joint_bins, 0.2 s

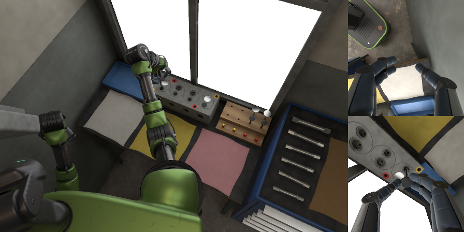R joints -12 41 80 -41 -108 -111, 690 -164 195, 5 3 -100, -28 96 1, 17, tips 0 -18 145, 12 15 146, -12 17 147. L joints 0 4 132 -25 -102 -153, 469 269 164, 0 0 -100, 76 64 0, 40, tips 0 29 146, 12 -28 147, -12 -28 147. Torso joints 598. Base. Camera -28 -263 1247, 44 4 -90, -6 -100 -7

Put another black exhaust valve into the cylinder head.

128 127 127 128 129 129 3 128 128 128 128 128 128 128 128 128 128 128 128 128 128 128 81 128 128 128 128 128 128 128 128 128 128 128 128 128
